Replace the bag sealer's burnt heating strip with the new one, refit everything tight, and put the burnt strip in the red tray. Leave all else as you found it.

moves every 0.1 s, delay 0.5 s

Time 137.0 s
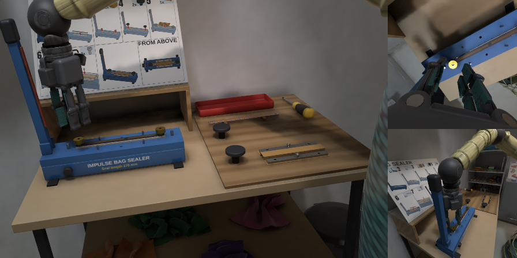C524 R425574448500600500581499441038e539476446

R501515500
R501519499
R500519499e497509503
R500516500e498508503
R500510500501500501500e499505502
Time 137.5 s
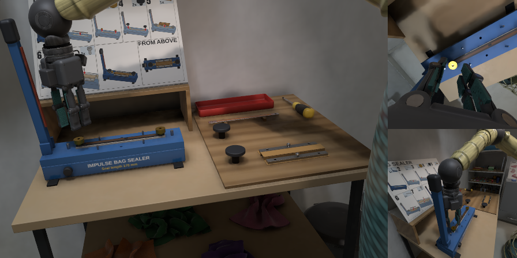C524 R426575449500600500581499441035e539476446

R500505500e500502501
R500502499500500500500
R500500500
hold
R500499500500500500465
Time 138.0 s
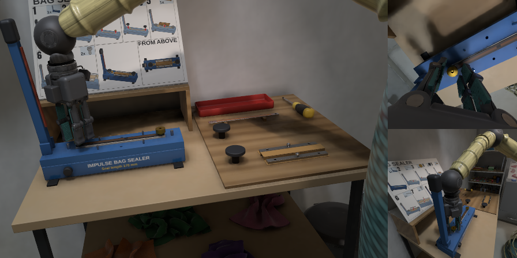C524 R426585449500600500581499441035e537480447

hold
R500500499
hold
hold
hold
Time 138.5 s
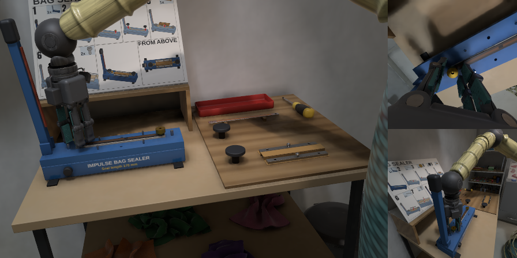C524 R426586449500600500581500441035e537480447

R500500500500479500500
R500500500500458500500e505512513
R500500500500451500500
R500500500500451500500e506515514
R500500500499451500500
R500500500499451499500e505517513
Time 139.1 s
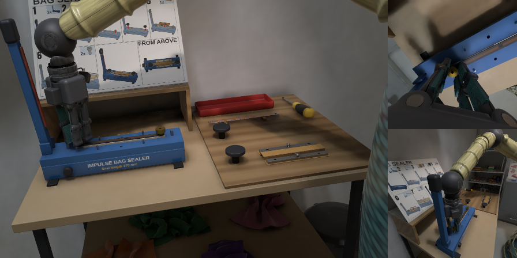C524 R426585448500600500581500441020e537480447

R500500500500451499500
R500500500500451500500e504515510
R500500500500451500500
R500500500500451499500e503515509
R500500500500451499500
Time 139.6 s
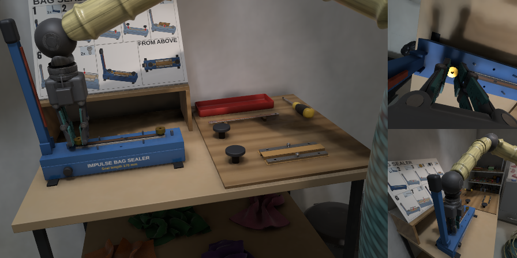C524 R426585449500600500597500525020e540487454

R500500500499451499500e502514507
R500500500499451499500
R500500500500451500500e502512506
R500500500500451500500
R500500500500451500500e502513506
